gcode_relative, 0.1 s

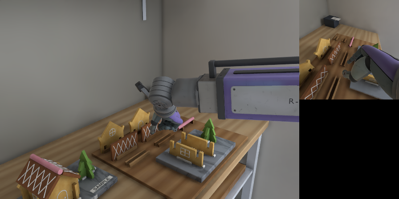R 636 13 106, 46 5 -89, -8 -99 -10, 10, tips 15 27 122, 15 68 123, 6 36 87, -9 31 79, -18 32 70. Base. Camera 187 601 506, 59 -72 -37, -78 -63 -2

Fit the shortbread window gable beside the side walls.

G91 G1 X6.3 Y2.4 Z2.5 A2.4 B1.8 C-2.7 S10.0
